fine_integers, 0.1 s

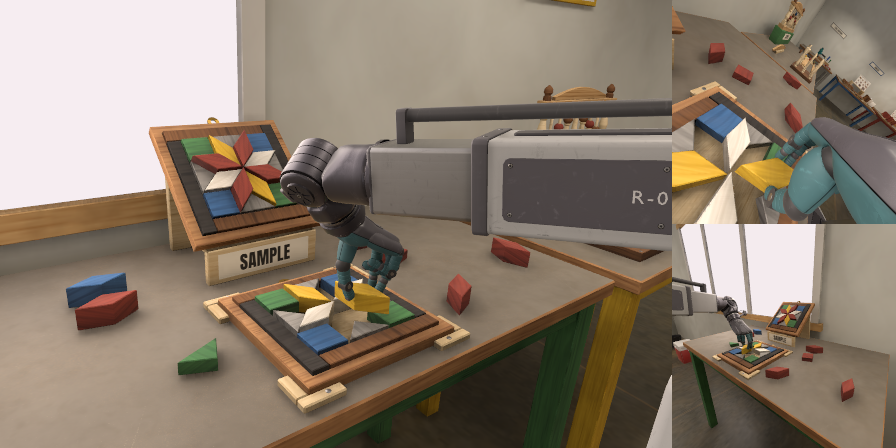R 563 214 924, 2 -1 -100, 18 -98 1, 34, tips 15 18 122, 23 67 123, 6 68 122, -8 29 64, -17 31 57. Base. Camera -59 554 1281, 86 -39 -34, -40 -91 5
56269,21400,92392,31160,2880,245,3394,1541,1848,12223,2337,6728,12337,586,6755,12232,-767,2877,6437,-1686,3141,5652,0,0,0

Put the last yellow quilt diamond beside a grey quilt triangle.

56271,21218,91483,31167,2893,236,1894,1639,3253,11971,2339,6078,12237,576,6255,12073,-787,2903,6351,-1644,3146,5719,3,-8,1
